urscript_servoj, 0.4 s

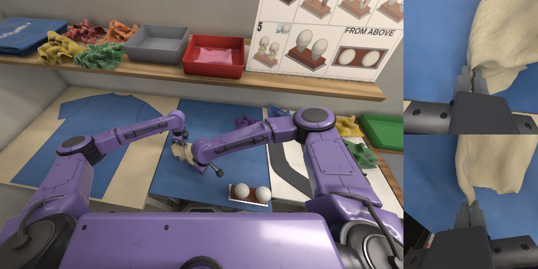R joints 86 20 67 115 -80 -83 64, 332 -6 49, 0 0 -100, 85 -53 0, 7. L joints 65 34 93 93 -82 -96 -12, 491 115 24, 0 0 -100, -98 19 0, 9. Torso joints 754. Base. Head 0 57. Camera 120 0 696, 54 0 -84, 0 -100 0
servoj([1.5059, 0.3446, 1.1697, 2.0099, -1.4021, -1.4463, 1.1209]) # right
rq_move(237) # right
servoj([1.1371, 0.5972, 1.6167, 1.6179, -1.4350, -1.6672, -0.2119]) # left
rq_move(230) # left
set_torso([0.754])
set_base([0.000, 0.000, 0.0000])
set_head([0.0005, 1.0015])

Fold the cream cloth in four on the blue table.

servoj([1.4816, 0.4071, 1.1817, 2.0150, -1.4189, -1.4587, 0.8651]) # right
rq_move(254) # right
servoj([1.1394, 0.5983, 1.6171, 1.6203, -1.4321, -1.6700, -0.2094]) # left
rq_move(237) # left
set_torso([0.753])
set_base([0.000, 0.000, -0.0002])
set_head([0.0024, 1.0022])
